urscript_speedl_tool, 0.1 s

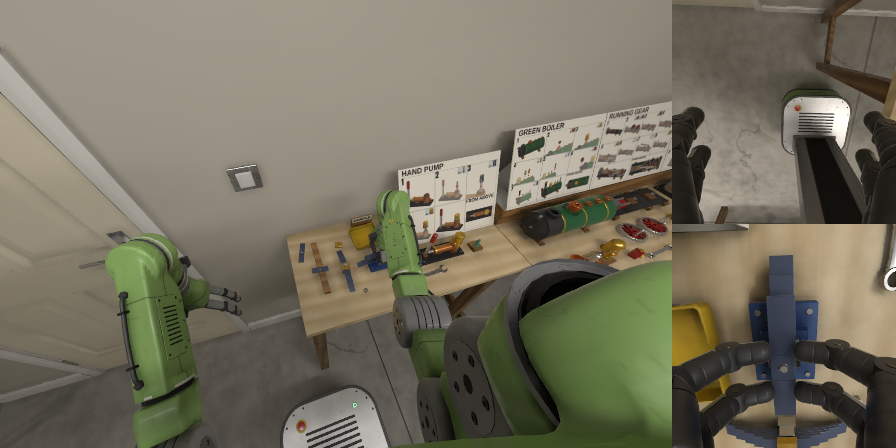R 159 730 464, 0 100 -1, 28 -1 -96, 15, tips 18 -16 130, 18 15 130, -18 15 130, -18 -15 131. L -322 602 210, 0 100 0, 95 0 30, 126, tips 18 74 147, 18 -74 147, -18 -74 147, -18 74 147. Base. Camera 781, 0 77 64, 100 0 0

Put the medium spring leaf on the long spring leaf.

speedl(in_tool([-0.001, 0.002, 0.005, 0.00, 0.00, 0.00]), a=5) # right
rq_move(255) # right
set_thumb([0.000, 0.000, 0.000]) # right
set_index([0.000, 0.000, 0.000]) # right
set_middle([0.000, 0.000, 0.000]) # right
set_ring([0.000, 0.000, 0.000]) # right
speedl(in_tool([0.000, 0.000, 0.000, 0.00, 0.00, 0.00]), a=5) # left
rq_move(0) # left
set_thumb([0.000, 0.000, 0.000]) # left
set_index([0.000, 0.000, 0.000]) # left
set_middle([0.000, 0.000, 0.000]) # left
set_ring([0.000, 0.000, 0.000]) # left
set_base([0.000, 0.000, 0.00])
